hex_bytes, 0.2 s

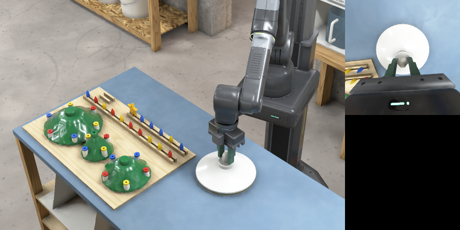R 111 1219 1301, 0 100 0, 64 0 -77, 32. Base. Camera 1298, -3 63 78, 100 4 0

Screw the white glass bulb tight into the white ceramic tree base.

7FE7FF804800800800DDD800800800
